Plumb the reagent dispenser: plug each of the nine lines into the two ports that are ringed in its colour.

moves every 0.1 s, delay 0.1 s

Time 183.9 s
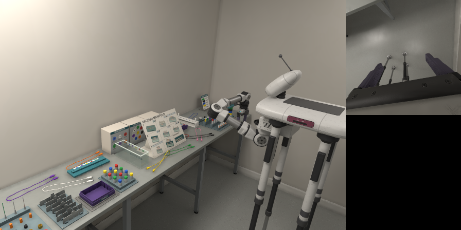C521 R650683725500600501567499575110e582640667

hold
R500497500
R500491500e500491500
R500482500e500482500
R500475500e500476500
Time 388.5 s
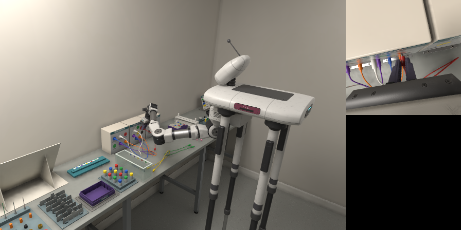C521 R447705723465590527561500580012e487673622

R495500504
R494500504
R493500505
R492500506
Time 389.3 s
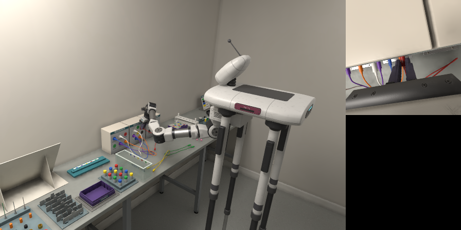C521 R446705724467591525561500580012e487673626

R500501499
R500501499501500501500
hold
hold
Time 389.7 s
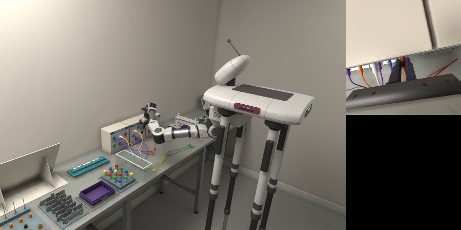C521 R446705724466590526561500579012e487673624

hold
R500500499501500501500
R500500499501500501514
hold
hold
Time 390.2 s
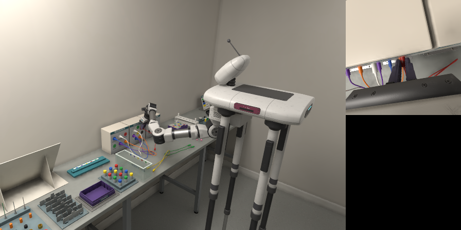C521 R446705724465590527561500579012e487674624

hold
hold
hold
R500500500
hold
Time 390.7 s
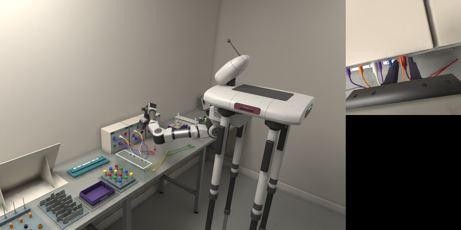C521 R446705724465590527561500579026e487674623

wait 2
R503495498500500500503
R506489495500499500500
R510482490500496500500
R514479484500491500500
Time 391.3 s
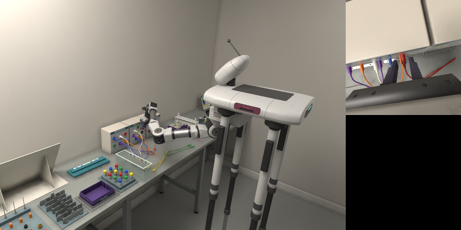C521 R448702722465590526559500581029e487672622

R518482479499479499500e499496496
R520488474499467498500e499495501
R521495471499457498500e496476500
R521498469500451498500e495455501
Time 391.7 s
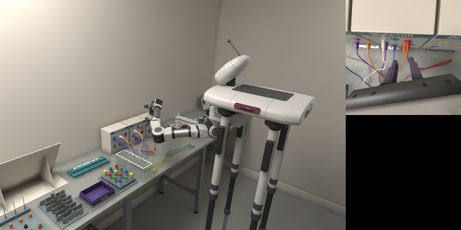C521 R457696713459591510521499598029e486667621

R521500467500448498500e496444502
R521502467500448498500e500439504
R519509470500448498500e504442508
R516513474501447498500e507449511
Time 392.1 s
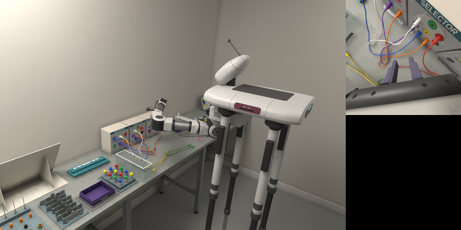C521 R466698700465592482450498587029e486644622

R513521479502447498500e506468512
R511529482502447498500e502492508
R510532486502450498500e498511504
R509531488502454499500e496520498
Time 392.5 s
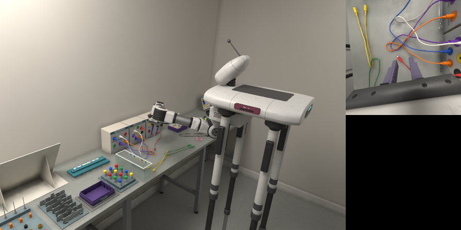C521 R471708693488593466405499530029e486638625

R507524491502464500500e497517495
R504517493501476500500
R502508497501488500500
hold
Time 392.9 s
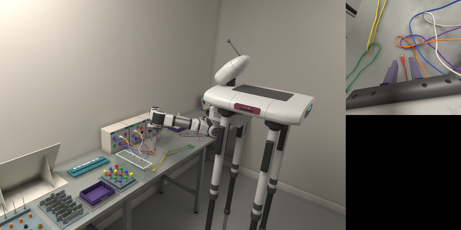C521 R473716690502594466400499492029e486643623

hold
R501509500494501500500
R503519500487502500500
R504532502479503500500e508508552
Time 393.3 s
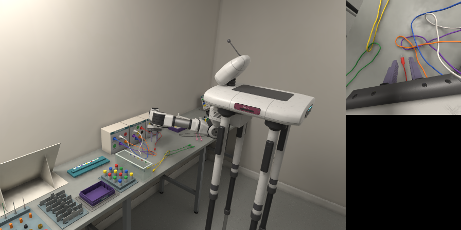C521 R474720690502591459400499493029e486645629

R504536502476504500500e512515559
R503532501481503500500e511521546
R502525500489502500500e506519526
R500516499
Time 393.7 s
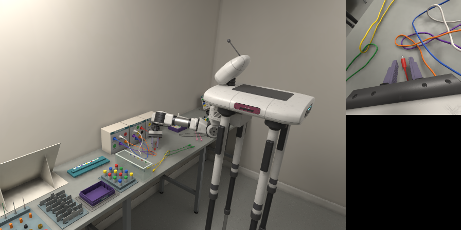C521 R475734691502577436400500497029e489652648

R500511500499500500471
hold
R500503501
hold
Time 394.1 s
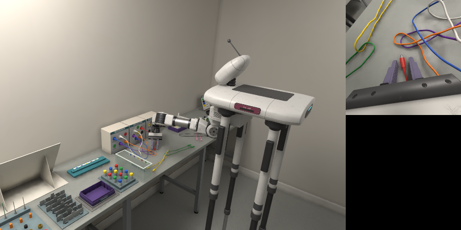C521 R475735691502576435400500497028e489654649

hold
hold
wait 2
R500497499
R500488499501501500500
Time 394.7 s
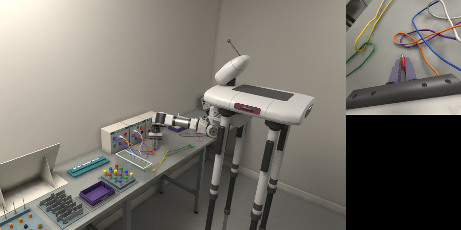C521 R475735691502576435400500497012e489653649

R497473499501506500500e500472496
R495461500500512500500e503459498
R491452499500525500500
R487449499500536500500
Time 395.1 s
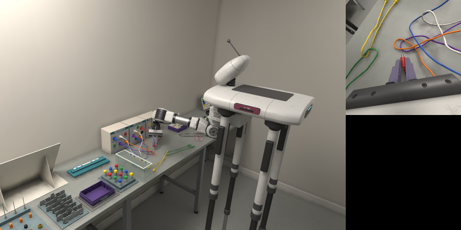C521 R474723691494577436400499509012e490639647

R483447498500545499500
R481448498500549499500e504454461
R477453497500551499500e500468446
R473461497500552500500e493493432
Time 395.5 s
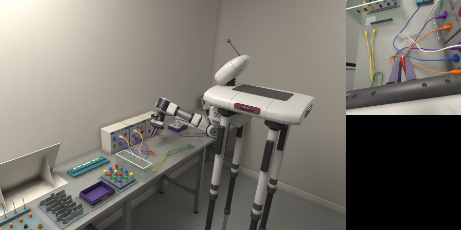C521 R467701690456577454427499568012e492621631

R463473496500552500500e490516421
R454485495500552500500e496522417
R447494494500552500500e506517419
R446499494501551500500e512516427
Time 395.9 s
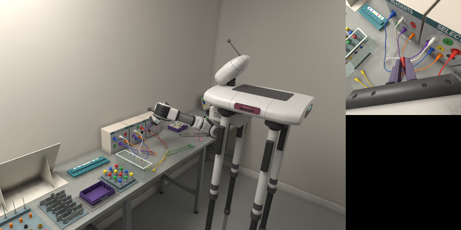C521 R451691687436577495492500600012e492626598

R449503495501546500500e512518443
R453508497501540500500e508521462
R462514503501529500500
R471520507501517500500
